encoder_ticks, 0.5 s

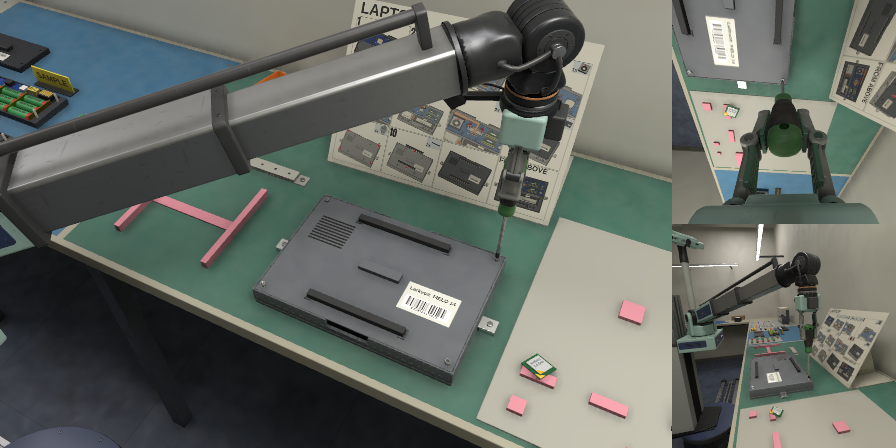R joints 53 102 239 239 0 -101 30, 597 -740 203, 0 -1 -100, 99 11 0, 31. Torso joints 577. Base. Camera -59 -847 820, 58 35 -74, 46 -88 -6
2656,3203,239,239,2045,897,2390,31,577,0,0,2048

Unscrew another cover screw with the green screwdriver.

2655,3203,237,237,2048,895,1475,22,576,0,0,2048
